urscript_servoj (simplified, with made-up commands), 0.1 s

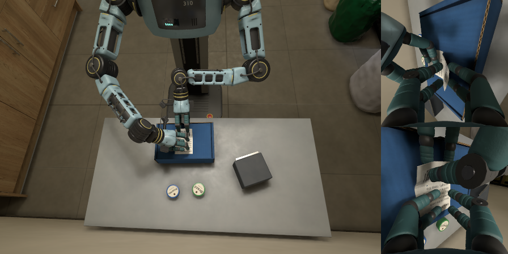R joints 66 19 -71 64 97 -66 -59, 560 14 98, -3 62 -78, -3 78 62, 13, tips 19 -15 131, 19 14 131, -19 15 131, -19 -14 131. L joints 51 19 -78 110 9 -95 81, 493 8 105, 71 4 -71, -71 -3 -71, 8, tips 19 14 131, 19 -10 130, -19 -10 130, -19 14 132. Torso joints 703. Base. Camera 823 116 966, -36 -8 -93, -4 100 -7
right: servoj([1.1531, 0.3384, -1.2471, 1.1131, 1.6989, -1.1527, -1.0265])
right: rq_move(226)
right: set_thumb([0.019, -0.015, 0.131])
right: set_index([0.019, 0.014, 0.131])
right: set_middle([-0.019, 0.015, 0.131])
right: set_ring([-0.019, -0.014, 0.131])
left: servoj([0.8840, 0.3285, -1.3591, 1.9219, 0.1569, -1.6541, 1.4097])
left: rq_move(236)
left: set_thumb([0.019, 0.014, 0.131])
left: set_index([0.019, -0.010, 0.130])
left: set_middle([-0.019, -0.010, 0.130])
left: set_ring([-0.019, 0.014, 0.132])
set_torso([0.703])
set_base([0.000, 0.000, 0.0000])

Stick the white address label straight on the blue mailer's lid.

right: servoj([1.1480, 0.3327, -1.2494, 1.0996, 1.6993, -1.1530, -1.0357])
right: rq_move(210)
right: set_thumb([0.019, -0.021, 0.132])
right: set_ring([-0.019, -0.028, 0.134])
left: servoj([0.8846, 0.3288, -1.3556, 1.9498, 0.1602, -1.6812, 1.4107])
left: rq_move(237)
left: set_thumb([0.019, 0.013, 0.130])
left: set_index([0.019, -0.011, 0.131])
left: set_middle([-0.019, -0.009, 0.130])
left: set_ring([-0.019, 0.012, 0.131])
set_base([0.000, 0.000, -0.0001])
